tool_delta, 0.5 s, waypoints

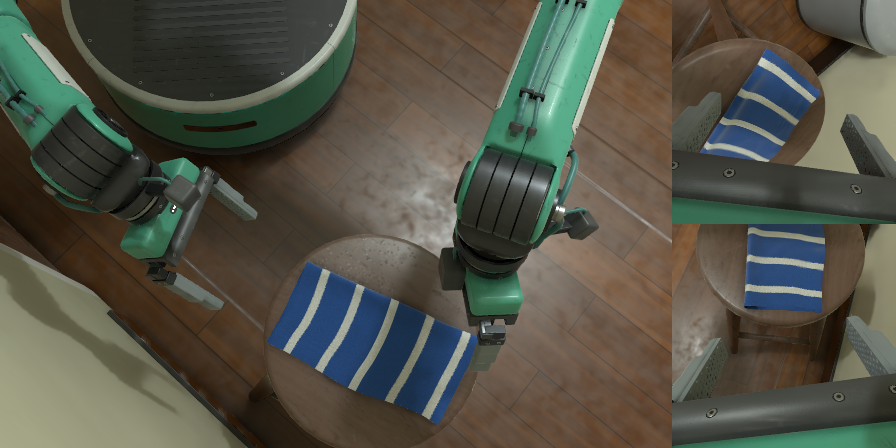R -130 729 183, 57 77 -30, -27 -17 -95, 110. L 152 724 112, 2 94 -35, 4 -35 -93, 110. Camera 1299, 0 96 29, 100 0 0

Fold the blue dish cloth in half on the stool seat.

R487476456500500500500 L516464466501500500500
